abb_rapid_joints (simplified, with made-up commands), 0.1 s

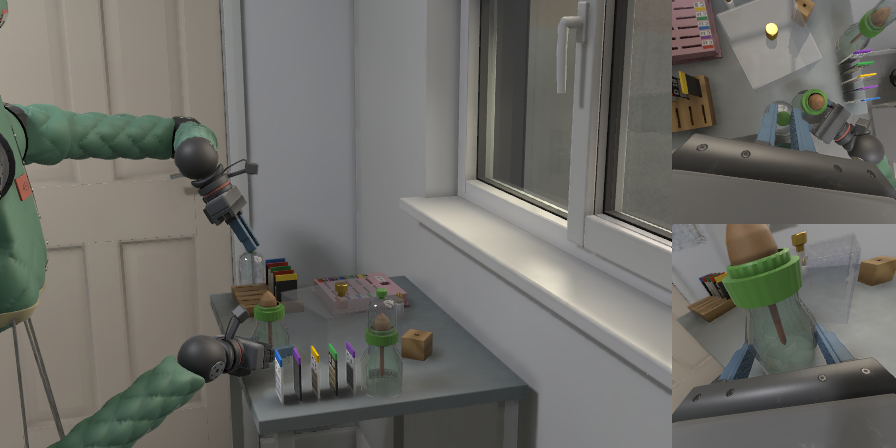R joints -10 21 -21 127 -144 34 -19, 596 -48 37, 73 65 -22, 66 -75 0, 78. L joints 79 42 -86 139 -127 86 75, 579 41 229, 47 -18 -86, -36 -93 0, 18. Torso joints 708. Base. Camera 312 -1685 709, 24 94 -25, 97 -26 -2
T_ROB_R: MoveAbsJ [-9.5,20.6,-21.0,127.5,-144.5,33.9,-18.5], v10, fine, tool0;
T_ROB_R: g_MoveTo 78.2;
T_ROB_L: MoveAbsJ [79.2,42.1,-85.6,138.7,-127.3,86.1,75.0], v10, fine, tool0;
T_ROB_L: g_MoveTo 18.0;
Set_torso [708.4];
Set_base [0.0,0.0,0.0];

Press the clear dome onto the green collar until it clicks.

T_ROB_R: MoveAbsJ [-9.5,20.8,-21.1,127.4,-144.3,33.4,-18.8], v20, fine, tool0;
T_ROB_R: g_MoveTo 70.0;
T_ROB_L: MoveAbsJ [81.9,35.7,-84.8,136.9,-124.6,89.2,78.5], v300, fine, tool0;
T_ROB_L: g_MoveTo 10.4;
